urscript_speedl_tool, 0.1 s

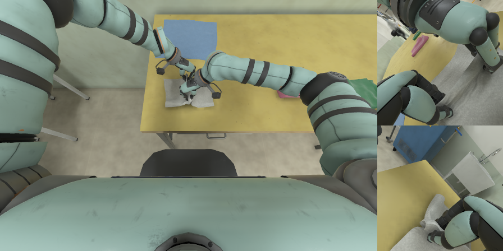R -4 492 295, -1 100 0, -100 -1 1, 0, tips 12 29 105, 18 40 105, 4 42 106. L -2 491 394, 2 100 0, -100 2 1, 0, tips 12 -28 105, 18 -41 105, 3 -41 106. Base. Head 0 63. Camera 1325, 0 95 32, 100 0 0

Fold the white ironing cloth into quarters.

speedl(in_tool([0.001, -0.004, -0.063, 0.00, 0.04, 0.00]), a=5) # right
rq_move(255) # right
set_thumb([0.000, 0.000, 0.000]) # right
set_index([0.000, 0.000, 0.000]) # right
set_middle([0.000, 0.000, 0.000]) # right
speedl(in_tool([0.001, 0.002, -0.057, 0.00, 0.04, -0.01]), a=5) # left
rq_move(255) # left
set_thumb([0.000, 0.000, 0.000]) # left
set_index([0.000, 0.000, 0.000]) # left
set_middle([0.000, 0.000, 0.000]) # left
set_base([0.000, 0.000, 0.00])
set_head([0.00, 0.00])
